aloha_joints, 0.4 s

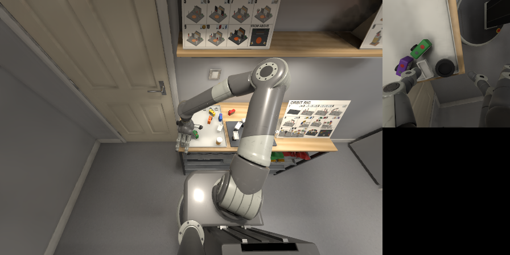R joints 25 55 58 122 128 -56 108, 458 182 100, -4 1 -100, -96 28 4, 111, tips 0 -72 177, 30 125 157, 0 62 178, -30 125 157. Torso joints 880. Base. Camera 10 156 896, 55 -1 -84, -1 -100 0
[0.437, 0.967, 1.017, 2.126, 2.229, -0.982, 1.886, 0.73, 0.000, -0.072, 0.177, 0.030, 0.125, 0.157, 0.000, 0.062, 0.178, -0.030, 0.125, 0.157, 0.880, 0.000, 0.000, 0.000]

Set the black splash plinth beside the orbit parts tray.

[0.437, 0.967, 1.018, 2.126, 2.230, -0.982, 1.886, 0.54, 0.000, -0.059, 0.176, 0.030, 0.124, 0.157, 0.000, 0.047, 0.178, -0.030, 0.125, 0.156, 0.880, 0.000, 0.000, 0.000]
